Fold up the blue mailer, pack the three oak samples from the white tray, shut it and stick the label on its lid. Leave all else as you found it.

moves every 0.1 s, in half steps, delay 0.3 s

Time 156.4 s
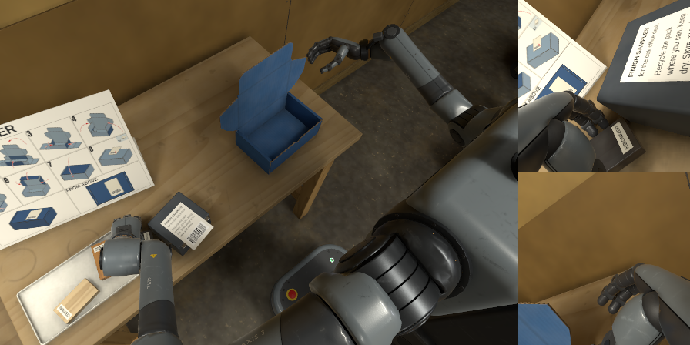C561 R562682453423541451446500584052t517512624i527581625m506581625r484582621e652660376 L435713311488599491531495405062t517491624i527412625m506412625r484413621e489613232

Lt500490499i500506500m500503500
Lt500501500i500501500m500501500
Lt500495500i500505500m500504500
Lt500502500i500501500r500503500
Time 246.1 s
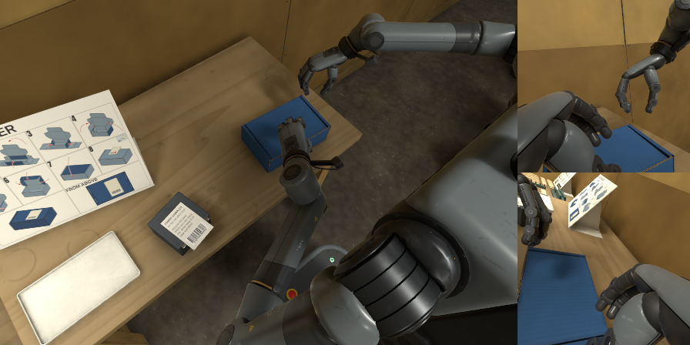C561 R558682422493598480400493501031t517523623i526570625m506571624r485571621e667616403 L544680377535575556545539420033t517478624i526429624m506428624r485428621e511656245

L418520408517468520500
L421522398514466522500
Rt500500501 L425524393510464524500e681464540
L430524389507464525500e620460528
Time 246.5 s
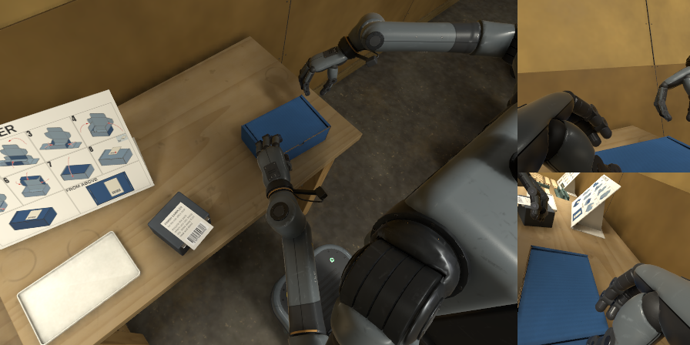C561 R558682422493598479400493500031t517523623i526570625m506571625r485571621e666617403 L528681364519564574553557437033t517478624i526429624m506428624r485428621e548661228

L436522387504466525500e575462513
R498500499 L444520383502466528500e555462503
L454520383499468529500e539466494
L457520382494468528500e527470487
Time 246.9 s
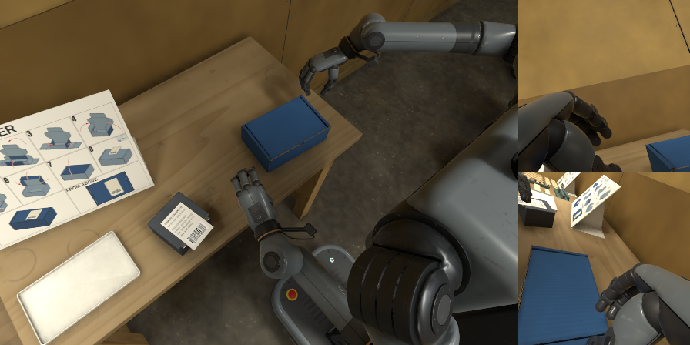C561 R558682422493598479400493500031t517523624i526570625m506571625r485571621e666617403 L512685342490558581554571456033t517478624i526429624m506428624r485428621e587654232

L458522391493470527500e512478484
L455530423495476521500e491500489
L453536456497482515500e475518497
L467526481497490508500e479518502
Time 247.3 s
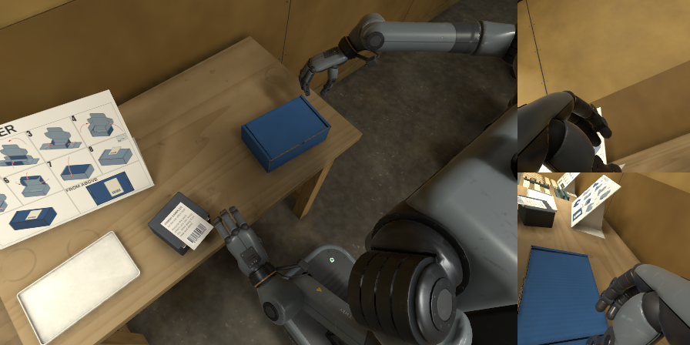C561 R558682422493598479400493500031t517523624i526570625m506571625r485571621e666617403 L500688316460553575547582467033t517478624i526429624m506428624r485428621e595647230

L486510495e493506502
L498502499500498500500e500502503
Le502500501
hold
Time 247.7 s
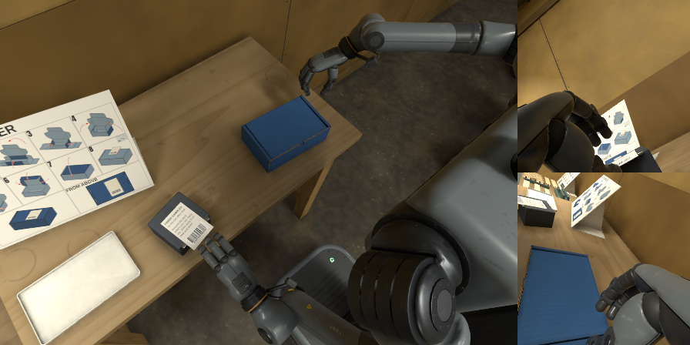C561 R558682422493598479400493500031t517523624i526570625m506571625r485571621e666617403 L491694304445549567541587470033t517478624i526429624m506428624r485428621e592648229

hold
hold
R498500499
L501498498
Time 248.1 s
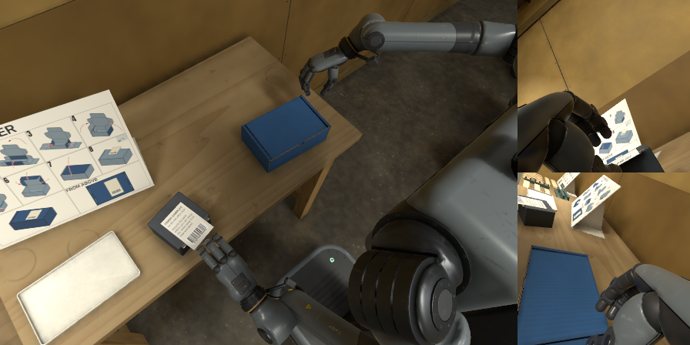C561 R558682422493598479400493500031t517523624i526570625m506571625r485571621e666617403 L491694304444549567541587471033t517478624i526429624m506428624r485428621e592648229

hold
L501500498
hold
hold
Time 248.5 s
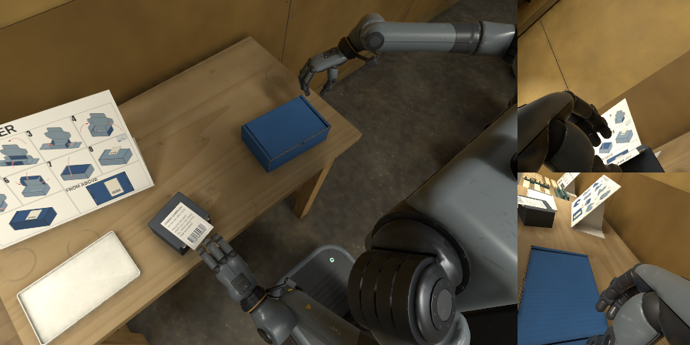C561 R558682422493598479400493500031t517523624i526570625m506571625r485571621e666617403 L491694304444549567541587471033t517478624i526429624m506428624r485428621e592648229

L476516520e472522502
L455530539e445540504
L447530543e441542506
L456520533498498499500t500497500i500502500m500502500r500502500e457530511
L474508518t500495500i500504500m500504500r500505500
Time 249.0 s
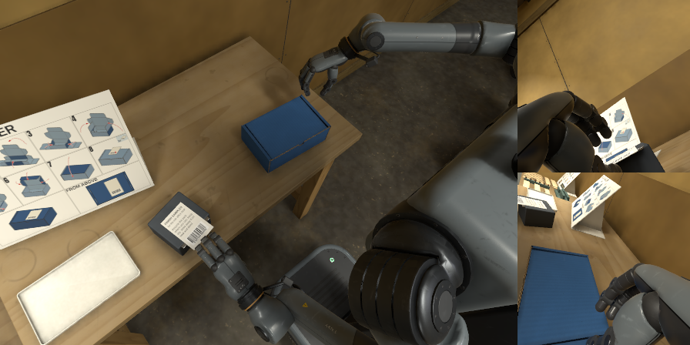C561 R558682422493598479400493500031t517523624i526570625m506571625r485571621e666617403 L488696306444549567541587471033t517478624i526429624m506428624r485428621e590650229

Lt500495500i500504500m500504500
Lt500496500i500504500m500504500r500505500
L501500498t500496500i500504500m500504500r500505500
R498500499 Li500504500m500504500r500505500
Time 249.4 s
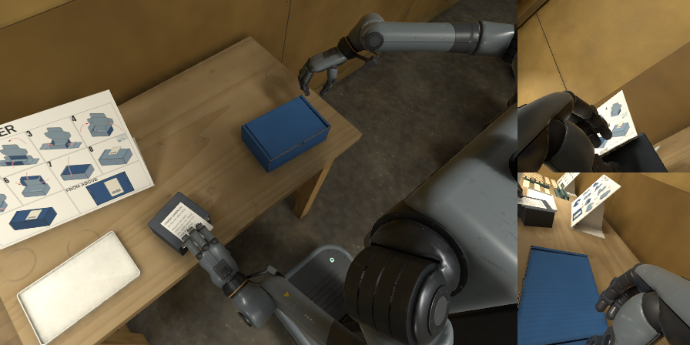C561 R558682422493598479400493500031t517523624i526570625m506571625r485571621e666617403 L480700312444549566541586471027t517474624i525431624m506431624r485431621e580657231

Lt500496500i500504500m500504500r500505500
Lt500496500i500504500m500504500r500505500
Lt500496500i500504500m500504500r500505500
Lt500496500i500505500m500505500r500505500
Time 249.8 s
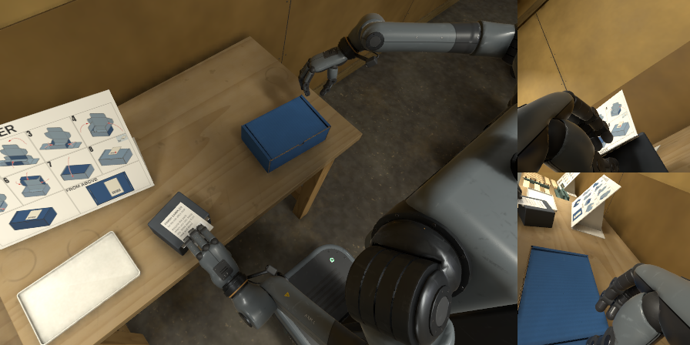C561 R558682422493598479400493500031t517523624i526570625m506571625r485571621e666617403 L480700312444549566541586471017t517470624i525436625m506436624r486437621e580657231

Lt500496500i500505500m500505500r500505500
Lt500496500i500505500m500505500r500499500
Lt500496500i500505500m500505500r500499499
L500502500500500500500t500495500i500505500m500500499
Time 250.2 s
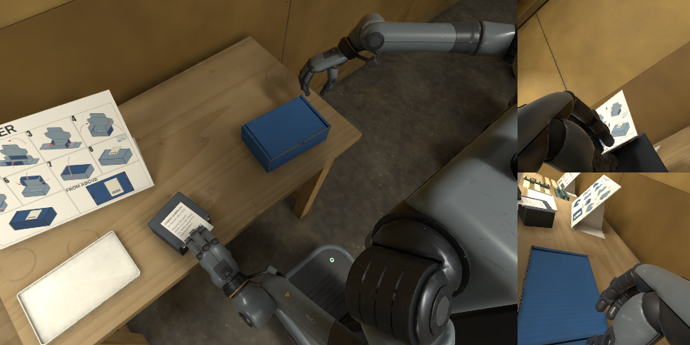C561 R558682422493598479400493500031t517523624i526570625m506571625r485571621e666617403 L480700312444549566541586471007t517465624i525442625m506441624r486442621e580657231

Lt500494500i500501500m500500499
Lt500496499i500503499m500503499
L498502503t501492497i500506498m500505499
Lt501492496i499507497m500506498
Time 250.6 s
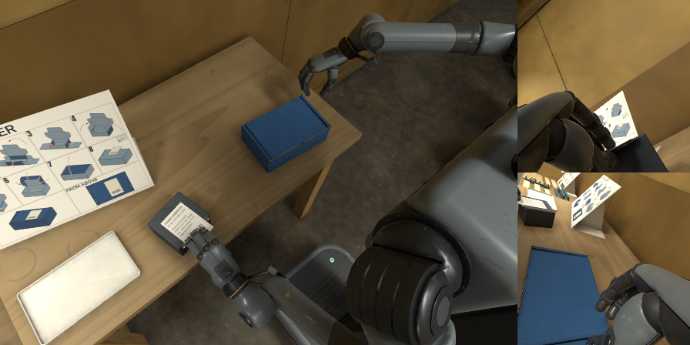C561 R558682422493598479400493500031t517523624i526570625m506571625r485571621e666617403 L481700312443549566541587471003t517463624i524445626m506442625r486442621e580657231

Lt501491496i499507497
hold
L500502500
L505486496
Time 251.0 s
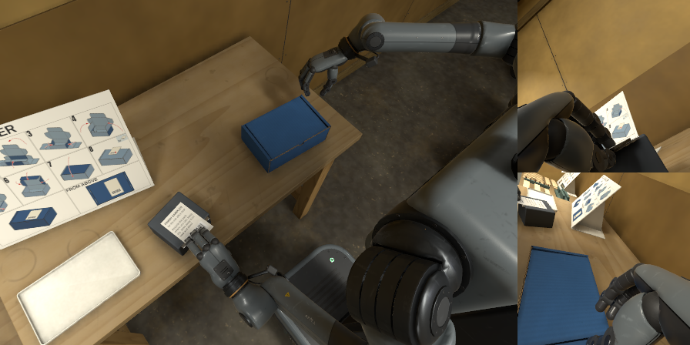C561 R558682422493598479400493500031t517523624i526570625m506571625r485571621e666617403 L481699312443549566540587471000t517461623i524446625m506443625r486442621e580657231

L511464491
L522446484
L530434480t501495498m500502499
L535428479502500501500t501497499i500504498
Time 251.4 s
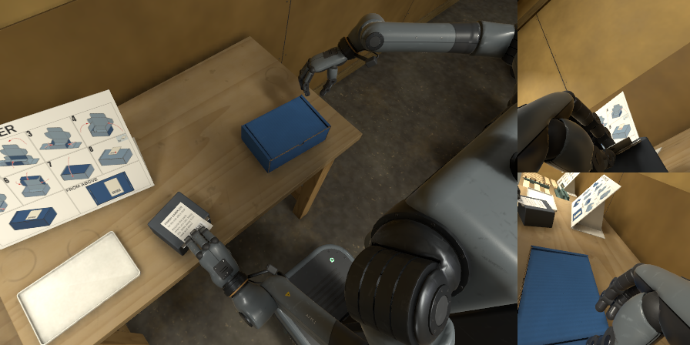C561 R558682422493598479400493500031t517523624i526570625m506571625r485571621e666617403 L481698312443549566541586471000t517460623i524447624m506445624r486442621e581656230

L536426484504500501500
L528432513512500504500t501495499m500501500
L517446547522502506500t501494499i500505499m500502500
L510460584530502510500t501495499i500504499e487540538
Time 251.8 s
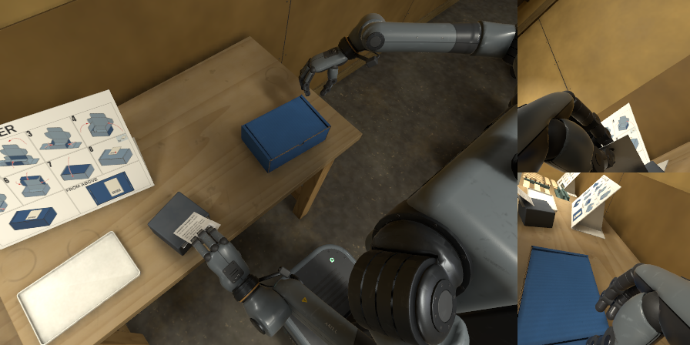C561 R558682422493598479400493500031t517523624i526570625m506571625r485571621e666617403 L487683308443549566541587471000t517460622i524447624m506445624r486442621e589648225

L508470607534500508500t501496499m500502499e465554541
L510476616531500505500e453556540
L516480618526502502500e451552541
L527482616521502498500e452546542
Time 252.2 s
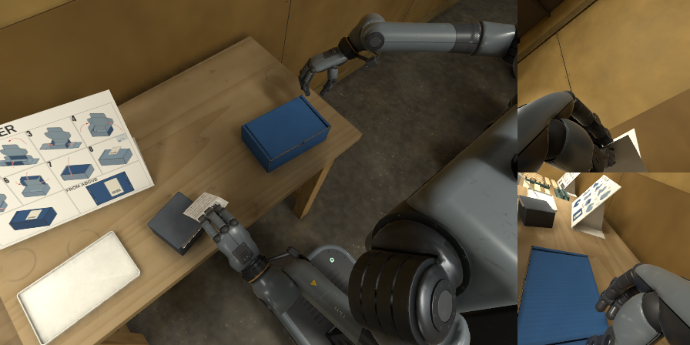C561 R558682422493598479400493500031t517523624i526570625m506571625r485571621e666617403 L491672320441534574536592487000t517460623i524447624m506445625r486442621e592649229

L537484616516502495500t501494498i500505498e454540543
L545488615509504494500t501493498m500502499e458534544
L554492613503508492500i500506498e461530543
L565498612496510492500t501492498m500503499e465526541
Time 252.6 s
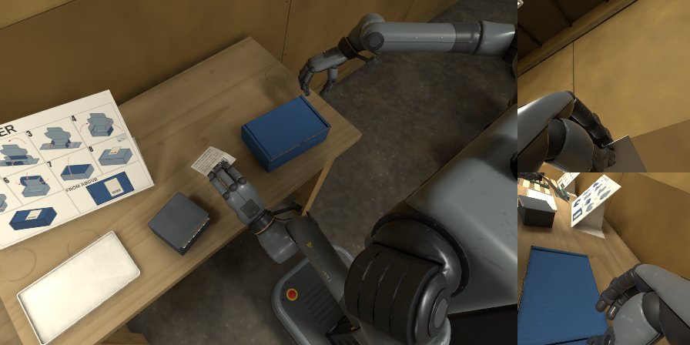C561 R558682422493598480400493500031t517523624i526570625m506571625r485571621e666617403 L495667346441519579536593505000t517460623i524447624m506445625r486442621e581660238

L572502605490512493500e469520539
L581508596484514495500e471516536
L590512590478518499500e474514533
L596520579473520503500e477510528
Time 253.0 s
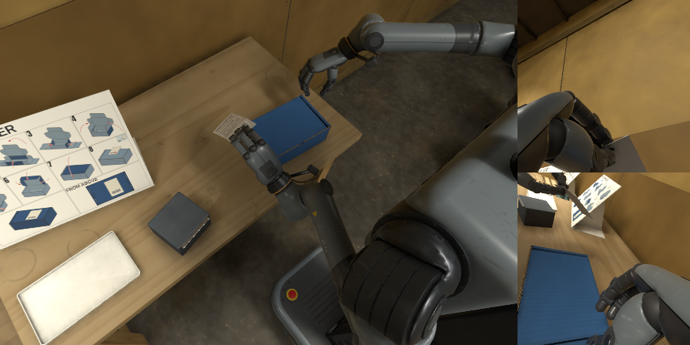C561 R558682422493598479400493500031t517523624i526570625m506571625r485571621e666617403 L507666371446521582541591504000t517459623i524447625m506445625r486442621e573667248

L600526573469522505500e478508526
L604532561466524510500e477508521
L600534550465526514500t501492497i499507497m500504498e476506520
L562522528476518510500e485504511
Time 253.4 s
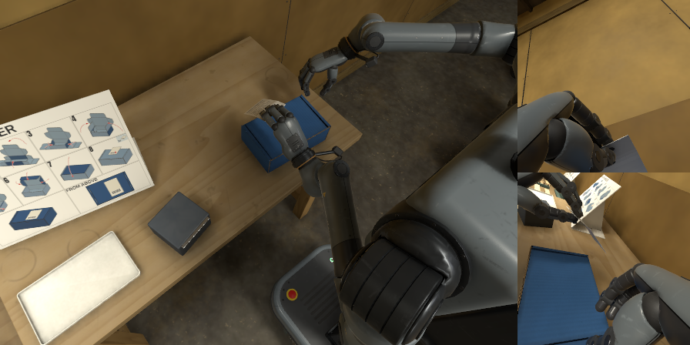C561 R558682422493598479400493500031t517523624i526570625m506571625r485571621e666617403 L528670390456535583540590483000t517459623i524447625m506445625r486442621e567670256

L521508508
hold
hold
hold
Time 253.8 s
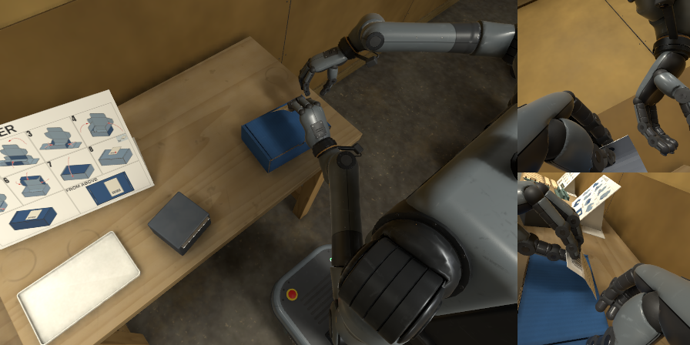C561 R558682422493598479400493500031t517523624i526570625m506571625r485571621e666617403 L545676399465549580530587460000t517459623i524448624m506445625r486442621e562671261

hold
L502522497e476502500
R497500498501498498500 L506544495e453504500
R479506485506492492500 L507550490e446504503
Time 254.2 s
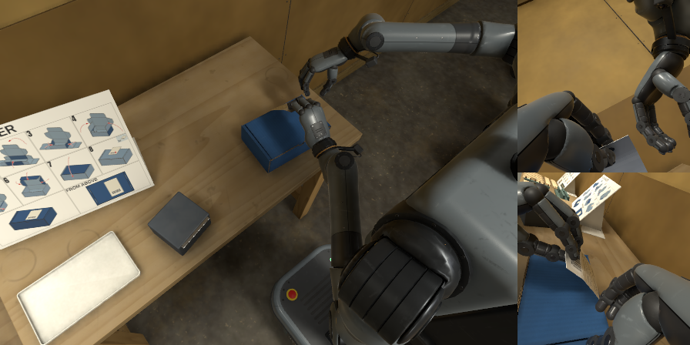C561 R558682422493598479400493500031t517523624i526570625m506571625r485571621e666617403 L544676399466549580530586460000t517459623i524448624m506445625r486442621e562671260

R458512472511484485500 L508544489e452502502
R450514463513478482500 L507540488e470502500
R452516465513480482500 L508536486e487500498
R458524467509484487500 L511532485
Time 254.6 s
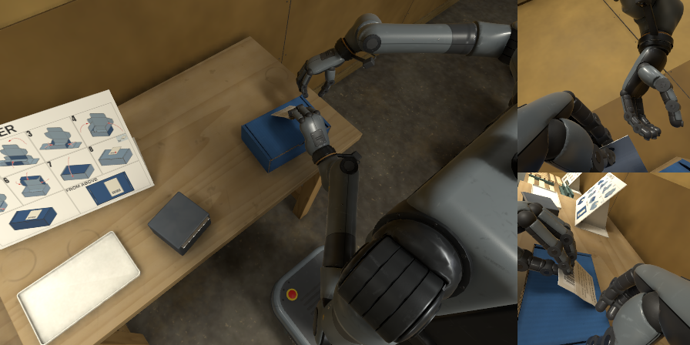C561 R555683420498598482400497496031t517523624i526570625m506571625r485571621e664617404 L546684398465549580530587460000t517459623i524448624m506445625r486442621e555672260

R464530469506490492500 L509526487
R474538474505494496500 L508518493
R481540481503498500500 Lt501494498i500505498m500502499
R491538491 L500498500t500498500i500502500m500501500
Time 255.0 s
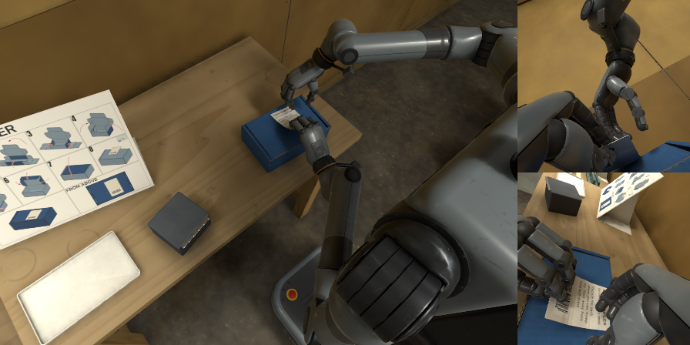C561 R546688413511599490402509483031t517523624i526570625m506571625r485571621e651621407 L548692395465549580530587460000t517459623i524448624m506445625r486442621e550672260

R498532496 L499496502t500501500i500499500m500499500
R503526500 L498496503t500501500i500499500m500498500r500498500
Rm500504502 L498496503t500499500i500501500m500500499r500501500
Ri500502501m500506503r500503501 L496496505t500499500i500500499m500499500r500499500
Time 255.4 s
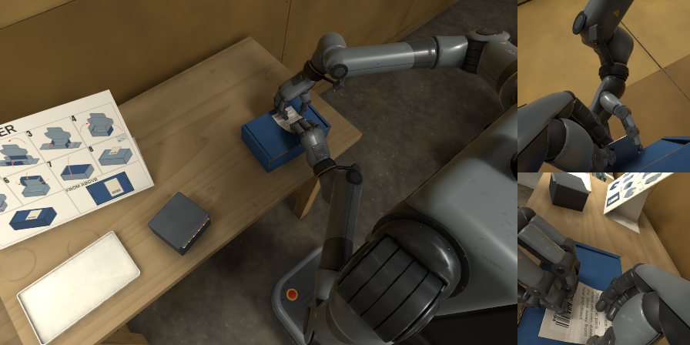C561 R542695410511599492402510481030t517523624i526570625m506568623r485570620e646626406 L548693394465549580530587460000t517460624i524447625m506446625r486442621e550672260

Rm500507503 L496498505t500501499i500498499m500498500r500497500
R507522500t500500499i500503501m500508503r500504501 L496498505t500508499i501490499m500492500r499491500
Rm500509503 L496496505t500504499i500495500m500498500r500498500
Ri500503501r500504501 L496496505t501508500i501493501m500495501r500495500
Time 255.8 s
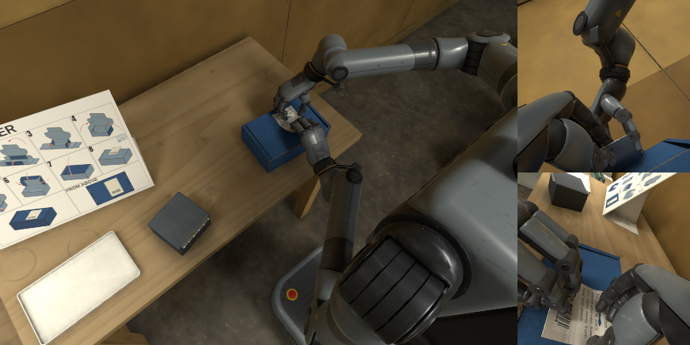C561 R542695410510599493402508481028t517523624i526569624m506566623r485569620e646627406 L548692394465549580530587460000t517461624i524446624m506444624r486441621e550672260

Ri500504501m500510504r500505501 L498498503t501512500i501492501m500492501r499492500
Rm500511504 L501498496t501513500m500492500r499493500
Rm500511504 L507500490t501509499r500498500
Rm500512504r500504502 L511502485t500504499r500502500
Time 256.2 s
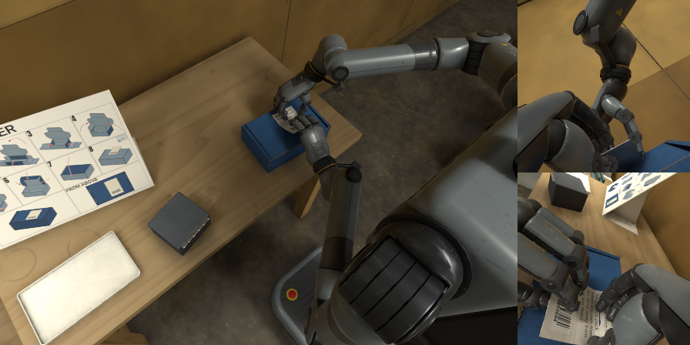C561 R542695410510599493402508482029t517523623i526569624m506567623r485570620e646627406 L548691395465549580530587460015t517470623i525438624m506438625r486434621e550672260

Ri500504501m500513505r500505502 L515502479t500501499
Rm500513505 L518500476t500499499
Ri500504501m500513505 L515502479t501498500
Ri500503500 Lt501497500
